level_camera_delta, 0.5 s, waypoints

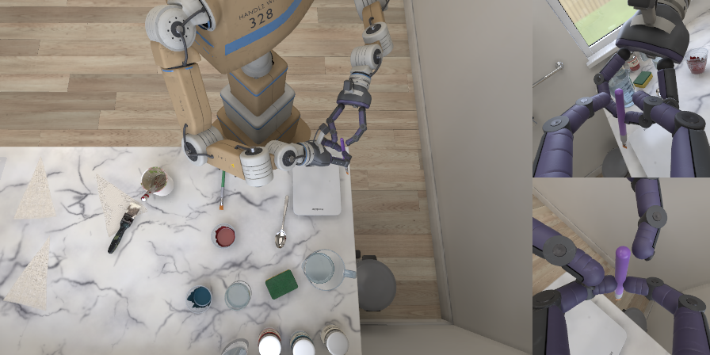R 228 869 285, 81 54 22, 49 -43 -76, 5, tips 0 -12 130, 0 9 131. L 213 826 307, -29 21 -93, -84 41 35, 23, tips 0 20 146, 0 -20 146. Camera 2028, 0 97 23, 100 0 0

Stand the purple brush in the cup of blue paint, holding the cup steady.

R500500501500500500495t500503498i500495497 L499501498500500500491t500494500i500504500
